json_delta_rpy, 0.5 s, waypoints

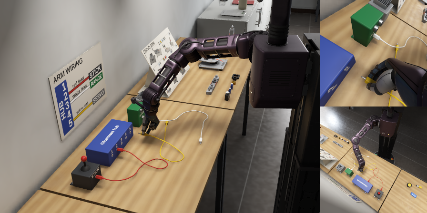R 555 -182 48, 33 42 -84, -27 -82 -51, 9, tips 13 28 104, 20 49 105, 5 50 105, -8 36 47, -18 35 43. Base. Camera 310 1221 1003, 10 -86 -50, -99 -10 -4

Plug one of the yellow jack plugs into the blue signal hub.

{"arm": {"position": {"x": 35.5, "y": -7.9, "z": -3.3}, "rotation": {"roll": 0.0, "pitch": 0.9, "yaw": -0.2}, "grip": 0.00, "thumb": {"thumb_x": 2.0, "thumb_y": 12.0, "thumb_z": -3.5}, "index": {"index_x": -1.5, "index_y": -6.2, "index_z": -2.1}, "middle": {"middle_x": -0.5, "middle_y": -5.4, "middle_z": -2.4}, "ring": {"ring_x": -0.1, "ring_y": -0.3, "ring_z": 0.3}, "little": {"little_x": 0.3, "little_y": 0.0, "little_z": 0.0}}, "base": {"forward": 0.1, "left": 0.0, "turn_left": 0.0}}
